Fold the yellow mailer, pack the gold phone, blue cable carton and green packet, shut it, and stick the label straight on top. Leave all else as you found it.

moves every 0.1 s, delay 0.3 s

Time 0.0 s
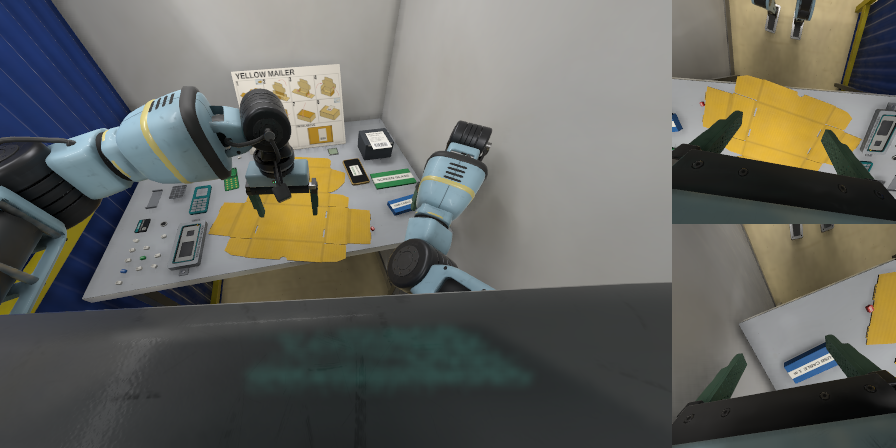C553 R575626358500600499400500496110e542595293 L476600331500600500400500496110e405551301

hold
R500500501
R498497503501499500500
R495493508503498500500
R491489513504496500500e503498502
R487486517506495500500e505498503
R484482520507493500500e504496504
R479478523508492500500e504495506
R474475524509491500500e505494507
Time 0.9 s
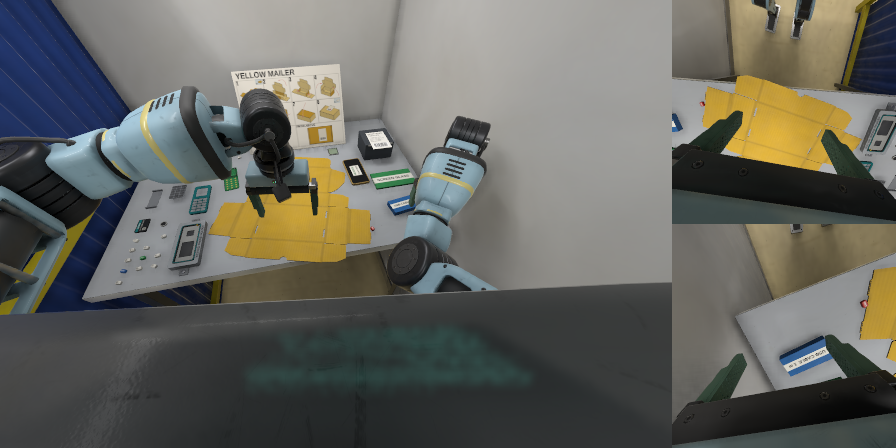C553 R573623361500600503400500492110e542595294 L476600331500600500400500496110e405551301

R469473524509489500500e505493507
R465472523509487501500e506491508
R462473521509486501500e506491508
R459474518508486500500e507491508
R456477513506485500500e507491508
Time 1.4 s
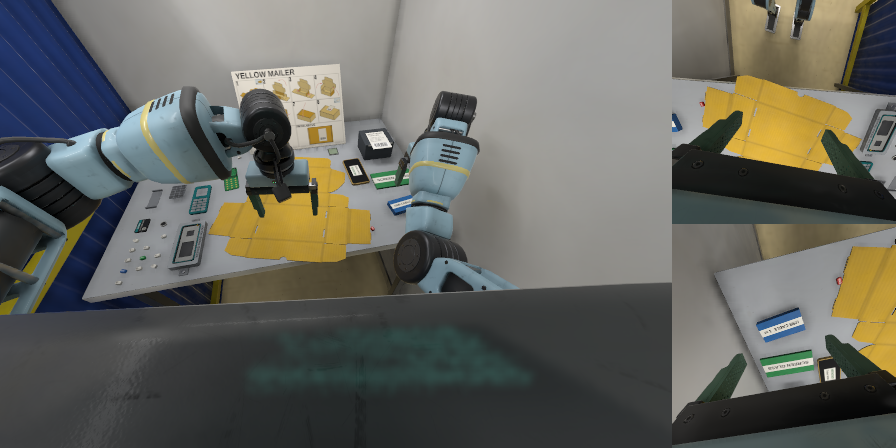C553 R560610374499598518403503476110e545591297 L476599331500600500400500496110e405551301

R454482508505485500500e507491508
R454486504504485500500e507490507
R457491499502485499500e508489507
R460497495499486499500e508490507
R463504491497487499500e509491507
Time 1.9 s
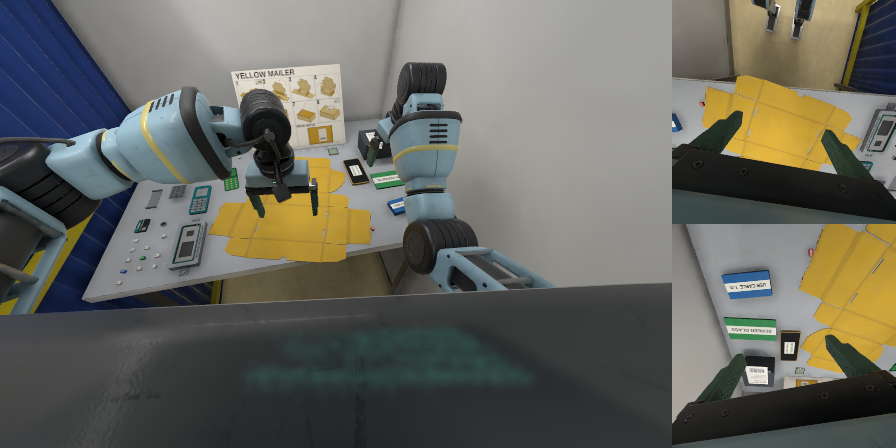C553 R538597382492595529413508452110e548586301 L476600331500600500400500496110e405551301

R468508489496488498500e509491507
R474511486495489497500e508490506
R480515485493491497500e508491505
R485517484493493497500e508492505
R490519485492494497500e508493505
